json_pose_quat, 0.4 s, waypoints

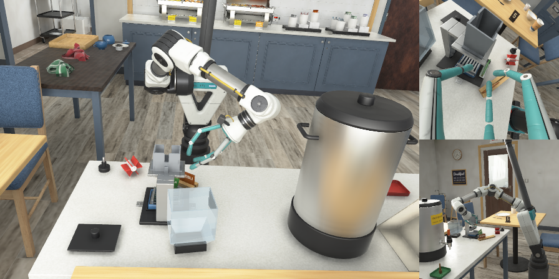R 589 -86 149, -13 -71 -69, -99 12 7, 44, tips 0 -50 199, 16 9 199, -15 9 200. Base. Camera 1544 -216 700, -88 16 -45, 15 99 8
{"arm": {"position": [0.589, -0.086, 0.149], "rotation": [0.315, 0.619, -0.679, 0.238], "gripper": 0.044, "thumb": [0.000, -0.050, 0.199], "index": [0.016, 0.009, 0.199], "middle": [-0.015, 0.009, 0.200]}, "base": [0.000, 0.000, 0.000]}

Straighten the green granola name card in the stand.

{"arm": {"position": [0.583, -0.122, 0.103], "rotation": [0.319, 0.624, -0.675, 0.232], "gripper": 0.029, "thumb": [0.000, -0.030, 0.199], "index": [0.014, 0.008, 0.199], "middle": [-0.014, 0.008, 0.200]}}
